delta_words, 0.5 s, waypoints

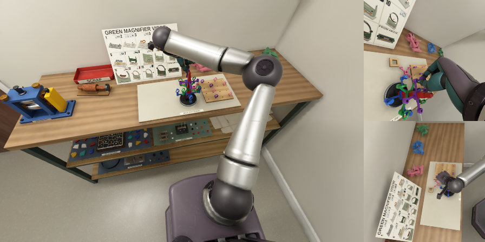R 29 459 633, 26 96 -7, 48 -6 88, 0, tips 15 40 124, 17 51 125, 6 45 63, -10 43 56, -22 42 51. Base. Camera 643, 0 82 57, 100 0 0

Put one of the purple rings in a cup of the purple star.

R left 1 down 7 open 1t501509497i501492497m500499500r500500500l501499501 B500500500
